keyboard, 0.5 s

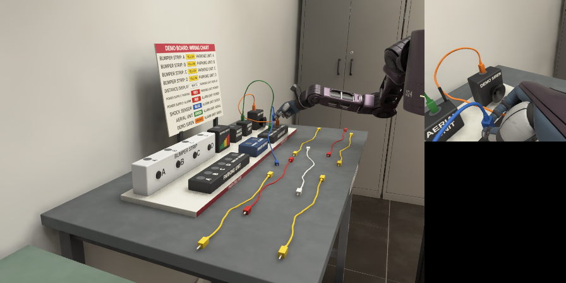R 272 297 1520, -75 66 1, 3 2 100, 3, tips 13 27 104, 13 48 105, 6 38 52, -9 35 47, -18 35 43. Base. Camera 396, 0 26 97, 100 1 0

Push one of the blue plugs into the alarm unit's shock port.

> f7 s6 k1 x3
